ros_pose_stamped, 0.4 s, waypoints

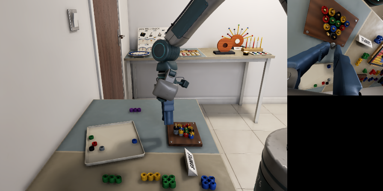R 471 -104 69, -7 25 -97, -26 93 26, 17. Base. Camera 426 544 432, 19 -91 -38, -98 -19 -3
pose: {position: {x: 0.4713, y: -0.1035, z: 0.0687}, orientation: {x: 0.134, y: -0.982, z: -0.130, w: 0.018}}
gripper: {position: 0.0167}
base: {forward: 0.0000, left: 0.0000, turn_left: 0.000}

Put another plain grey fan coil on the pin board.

pose: {position: {x: 0.4544, y: -0.1239, z: 0.0615}, orientation: {x: 0.135, y: -0.982, z: -0.128, w: 0.021}}
gripper: {position: 0.0121}
